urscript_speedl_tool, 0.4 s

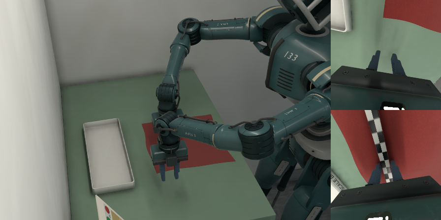R -18 1080 1386, 1 100 1, 98 -1 21, 27. L -15 1038 1145, 0 100 1, 98 0 20, 32. Base. Camera 1099, -2 56 83, 100 3 0

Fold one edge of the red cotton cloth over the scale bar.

speedl(in_tool([0.005, -0.002, -0.019, 0.00, 0.00, 0.00]), a=5) # right
rq_move(170) # right
speedl(in_tool([0.023, -0.004, 0.003, 0.00, 0.00, 0.00]), a=5) # left
rq_move(181) # left
set_base([0.000, 0.000, 0.000])
